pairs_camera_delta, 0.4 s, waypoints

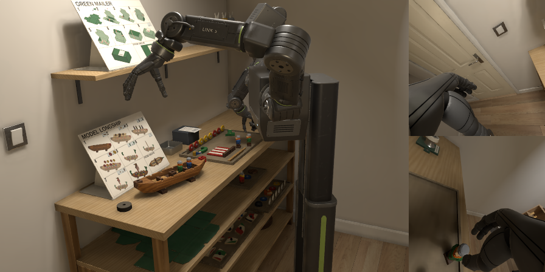R 243 -35 2155, 4 95 31, 90 -17 40, 35, tips 13 16 105, 20 63 105, 6 63 105, -9 33 56, -18 33 50. L -159 -113 1099, 4 95 30, 100 -5 2, 81, tips 13 10 103, 18 -89 104, 3 -90 105, -11 -90 102, -24 -88 86. Base. Camera 1574, -4 -95 -30

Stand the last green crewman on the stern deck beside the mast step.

R: position x=-3 y=+27 z=+7 rotation rx=-0.1 ry=-0.5 rz=-0.2 grip=-2 thumb thumb_x=+0 thumb_y=+1 thumb_z=+0 index index_x=+0 index_y=-1 index_z=+0 middle middle_x=+0 middle_y=-1 middle_z=+0 little little_x=+0 little_y=+0 little_z=+0 | L: position x=+0 y=+0 z=+0 rotation rx=+0.1 ry=+0.0 rz=+0.0 | base forward=+0 left=+0 turn_left=+0.0
